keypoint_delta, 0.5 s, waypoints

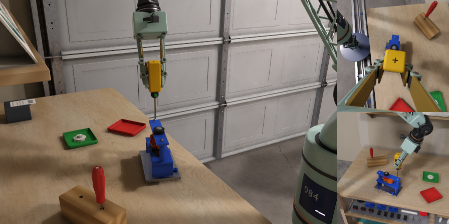R -52 325 1111, 8 91 -41, -98 1 -17, 41. Camera 1482, 0 37 93, 100 0 0

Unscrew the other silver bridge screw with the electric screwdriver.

R499500499490500500508500503
